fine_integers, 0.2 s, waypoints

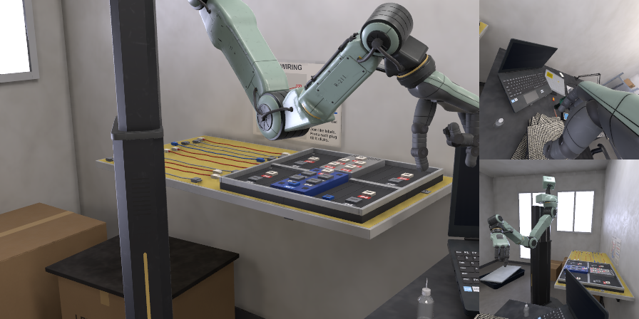R 430 -538 269, 2 -7 -100, 100 4 2, 49, tips 20 9 149, 20 101 150, 8 53 89, -13 48 80. Base. Camera -88 -1481 531, 15 96 -24, 99 -16 -2
42970,-53788,26925,21308,22158,-569,4887,1973,876,14874,1986,10094,15019,781,5252,8948,-1350,4808,7971,0,0,0

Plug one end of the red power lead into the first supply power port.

48422,-45466,28676,21259,22236,-513,2554,1970,2492,14877,1987,8328,15016,762,5229,8958,-1346,4796,7959,-2,0,-7
